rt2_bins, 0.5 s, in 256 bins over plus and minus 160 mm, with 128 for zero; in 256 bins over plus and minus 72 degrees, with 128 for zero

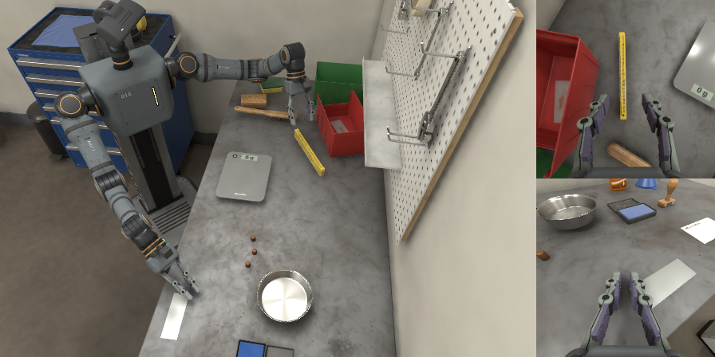R 803 -186 19, 82 19 -54, 22 -97 0, 14. L 512 448 131, 41 -11 -91, -26 -97 0, 56. Camera 1287 -268 1003, -53 39 -76, 59 81 0

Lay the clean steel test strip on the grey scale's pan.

0 118 117 128 127 131 128 221 128 128 128 128 128 128 121
